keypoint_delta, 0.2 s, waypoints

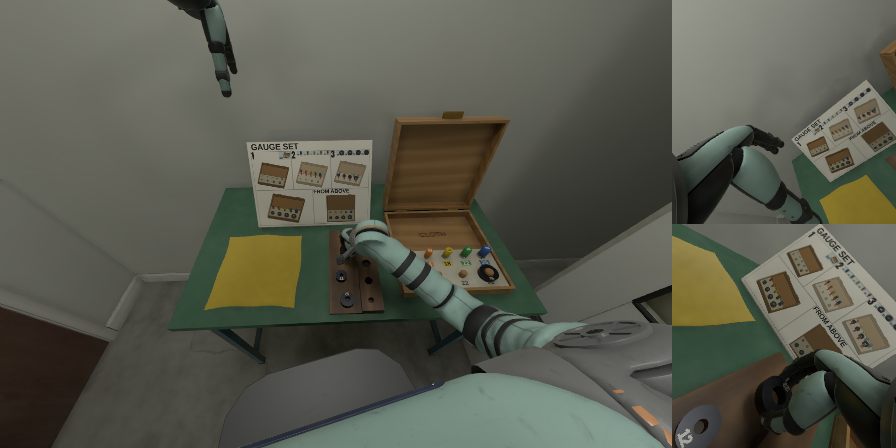R 39 591 394, 0 100 0, -33 0 94, 40, tips 13 14 105, 18 66 105, 3 66 105. L -161 113 382, 0 100 0, 24 0 -97, 81, tips 13 10 103, 18 -89 104, 3 -90 105. Base. Head -14 49. Camera 657, 0 76 65, 100 0 0

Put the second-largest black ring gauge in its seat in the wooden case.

R529467494496499515503499485t502519496i499486498m500495499 L499500500501500499501500499 B500500500
